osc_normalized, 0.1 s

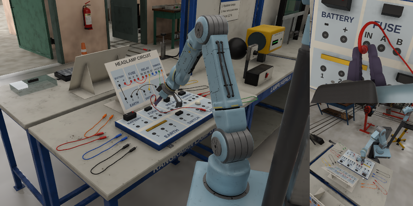R 422 -359 93, 58 -3 -81, -9 -100 -2, 11. Base. Camera 112 801 666, 24 -87 -43, -96 -27 0

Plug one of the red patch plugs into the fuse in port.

[-0.001, 0.003, -0.059, 0.000, 0.000, 0.000, 0.99, 0.000, 0.000, 0.000]
